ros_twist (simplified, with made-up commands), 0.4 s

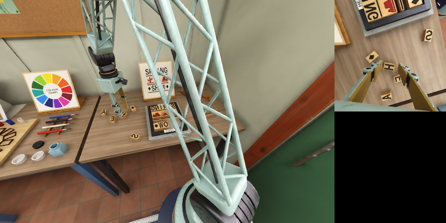R 693 152 79, -2 -1 -100, -73 68 0, 62. Base. Head -29 43. Camera 52 170 584, 64 -36 -68, -49 -87 0

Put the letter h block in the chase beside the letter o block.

twist: {linear: {x: 0.018, y: 0.017, z: -0.042}, angular: {x: 0.00, y: 0.00, z: -0.10}}
gripper: {position: 0.062}
cmd_vel: {linear: {x: 0.000, y: 0.000}, angular: {z: 0.000}}
head: {pan: 0.00, tilt: 0.00}
